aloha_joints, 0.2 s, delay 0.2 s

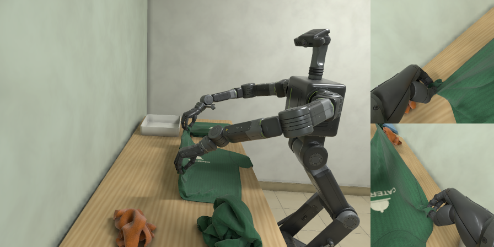R joints 70 53 -81 77 96 -32 -21, 602 -280 143, 17 12 -98, 81 55 21, 0, tips 18 46 122, 24 60 125, 4 61 126, -13 54 122, -28 56 109. L joints 90 52 -113 89 41 -32 67, 602 289 142, 20 -2 -98, -97 9 -21, 0, tips 17 -46 121, 16 -59 125, 3 -57 125, -12 -52 122, -28 -54 110. Torso joints 361. Base. Camera 572 1376 678, 3 -96 -29, -100 -4 5
[1.564, 0.910, -1.966, 1.562, 0.713, -0.566, 1.163, 0.00, 0.017, -0.046, 0.121, 0.016, -0.059, 0.125, 0.003, -0.057, 0.125, -0.012, -0.052, 0.122, -0.028, -0.054, 0.110, 1.220, 0.931, -1.422, 1.340, 1.680, -0.556, -0.369, 0.00, 0.018, 0.046, 0.122, 0.024, 0.060, 0.125, 0.004, 0.061, 0.126, -0.013, 0.054, 0.122, -0.028, 0.056, 0.109, 0.361, 0.000, 0.000, 0.000]

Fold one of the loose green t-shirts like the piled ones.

[1.449, 0.814, -1.933, 1.369, 0.655, -0.463, 1.188, 0.00, 0.020, -0.073, 0.105, 0.020, -0.036, 0.115, 0.005, -0.047, 0.120, -0.012, -0.052, 0.122, -0.028, -0.054, 0.110, 1.140, 0.815, -1.374, 1.144, 1.740, -0.501, -0.503, 0.00, 0.020, 0.073, 0.105, 0.020, 0.039, 0.116, 0.004, 0.049, 0.120, -0.013, 0.054, 0.122, -0.028, 0.056, 0.109, 0.361, 0.000, 0.000, 0.000]
